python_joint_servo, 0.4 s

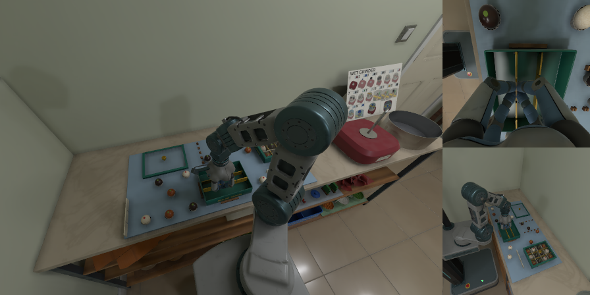R joints 31 -61 -6 145 0 41 74, 397 30 57, 0 1 -100, 72 -69 0, 3, tips 0 -11 156, 11 0 157, 0 11 156, -11 0 157. Torso joints 513. Base. Camera 17 140 705, 66 -20 -73, -29 -96 0
arm.servo_j([0.537, -1.065, -0.109, 2.524, -0.007, 0.721, 1.298])
arm.gripper.move(0.003)
arm.move_thumb(0.000, -0.011, 0.156)
arm.move_index(0.011, 0.000, 0.157)
arm.move_middle(0.000, 0.011, 0.156)
arm.move_ring(-0.011, 0.000, 0.157)
torso.move(0.513)
base.move(0.000, 0.000, 0.000)

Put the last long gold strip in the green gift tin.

arm.servo_j([0.548, -1.080, -0.107, 2.528, -0.008, 0.712, 1.303])
arm.gripper.move(0.000)
arm.move_thumb(0.000, 0.006, 0.145)
arm.move_index(-0.017, -0.002, 0.138)
arm.move_middle(0.000, -0.015, 0.138)
arm.move_ring(0.016, -0.002, 0.138)
